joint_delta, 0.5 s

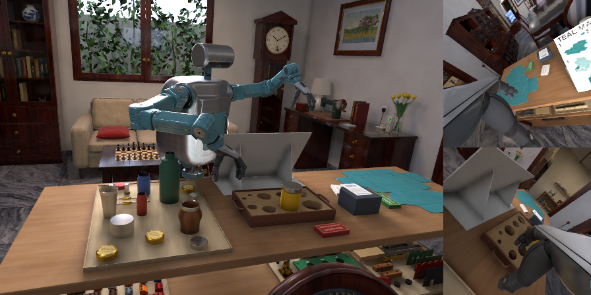R joints 68 77 -59 86 112 -67 -54, 484 -424 973, 1 0 -100, 56 83 1, 74, tips 15 2 125, 24 92 125, 6 91 125. L joints 100 77 -62 113 86 -84 27, 468 360 1151, 0 0 -100, -99 17 0, 96, tips 15 12 123, 23 -106 124, 6 -106 125. Torso joints 297. Base. Camera 1027 -1340 1391, -51 81 -28, 84 55 6

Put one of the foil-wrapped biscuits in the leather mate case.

R408549497402615337078501t500500500i500499500m500500500 L500500500500499499500500 B500500500
